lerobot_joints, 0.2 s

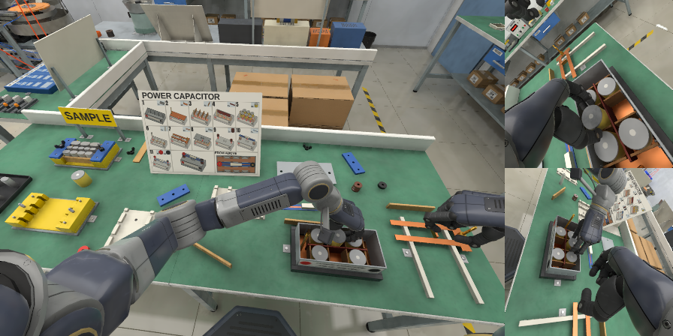R joints 94 61 -61 101 99 -105 -59, 332 -378 207, 0 0 -100, 41 91 0, 13, tips 17 27 106, 17 66 108, 6 44 74, -10 40 66, -22 40 59. L joints -10 48 -59 78 55 -69 -21, 366 -202 80, -2 0 -100, 0 100 0, 41, tips 16 -17 124, 24 -73 126, 6 -73 125, -10 -43 56, -22 -41 51. Torso joints 590. Base. Head 6 50. Camera 109 6 647, 64 7 -77, 11 -99 0
{"right_j1.pos": 94.4, "right_j2.pos": 60.7, "right_j3.pos": -61.0, "right_j4.pos": 101.1, "right_j5.pos": 99.3, "right_j6.pos": -105.3, "right_j7.pos": -59.4, "right_grip.pos": 13, "right_thumb_x.pos": 17.3, "right_thumb_y.pos": 27.4, "right_thumb_z.pos": 106.3, "right_index_x.pos": 17.3, "right_index_y.pos": 66.4, "right_index_z.pos": 107.7, "right_middle_x.pos": 6.4, "right_middle_y.pos": 43.5, "right_middle_z.pos": 74.0, "right_ring_x.pos": -9.7, "right_ring_y.pos": 40.2, "right_ring_z.pos": 66.0, "right_little_x.pos": -21.5, "right_little_y.pos": 39.5, "right_little_z.pos": 59.1, "left_j1.pos": -10.2, "left_j2.pos": 48.2, "left_j3.pos": -59.2, "left_j4.pos": 77.9, "left_j5.pos": 54.7, "left_j6.pos": -68.9, "left_j7.pos": -20.7, "left_grip.pos": 43, "left_thumb_x.pos": 15.5, "left_thumb_y.pos": -17.0, "left_thumb_z.pos": 124.2, "left_index_x.pos": 23.9, "left_index_y.pos": -73.2, "left_index_z.pos": 125.6, "left_middle_x.pos": 6.5, "left_middle_y.pos": -72.6, "left_middle_z.pos": 125.2, "left_ring_x.pos": -10.4, "left_ring_y.pos": -43.0, "left_ring_z.pos": 55.7, "left_little_x.pos": -21.8, "left_little_y.pos": -41.3, "left_little_z.pos": 50.8, "t1.pos": 590.0, "forward.pos": 0.0, "left.pos": 0.0, "turn_left.pos": 0.0, "pan.pos": 6.3, "tilt.pos": 50.1}

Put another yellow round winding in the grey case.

{"right_j1.pos": 94.4, "right_j2.pos": 60.7, "right_j3.pos": -61.0, "right_j4.pos": 101.2, "right_j5.pos": 99.3, "right_j6.pos": -105.3, "right_j7.pos": -59.4, "right_grip.pos": 13, "right_thumb_x.pos": 17.8, "right_thumb_y.pos": 27.1, "right_thumb_z.pos": 106.5, "right_index_x.pos": 17.8, "right_index_y.pos": 66.1, "right_index_z.pos": 107.5, "right_middle_x.pos": 6.4, "right_middle_y.pos": 43.7, "right_middle_z.pos": 73.8, "right_ring_x.pos": -9.8, "right_ring_y.pos": 40.2, "right_ring_z.pos": 65.3, "right_little_x.pos": -21.4, "right_little_y.pos": 39.5, "right_little_z.pos": 59.1, "left_j1.pos": -9.9, "left_j2.pos": 50.6, "left_j3.pos": -57.7, "left_j4.pos": 80.4, "left_j5.pos": 55.7, "left_j6.pos": -72.5, "left_j7.pos": -18.4, "left_grip.pos": 50, "left_thumb_x.pos": 15.5, "left_thumb_y.pos": -13.1, "left_thumb_z.pos": 124.2, "left_index_x.pos": 23.9, "left_index_y.pos": -77.2, "left_index_z.pos": 125.6, "left_middle_x.pos": 6.5, "left_middle_y.pos": -75.8, "left_middle_z.pos": 125.1, "left_ring_x.pos": -10.6, "left_ring_y.pos": -43.3, "left_ring_z.pos": 55.5, "left_little_x.pos": -21.4, "left_little_y.pos": -41.3, "left_little_z.pos": 50.8, "t1.pos": 590.0, "forward.pos": 0.1, "left.pos": 0.0, "turn_left.pos": 0.0, "pan.pos": 6.3, "tilt.pos": 50.1}
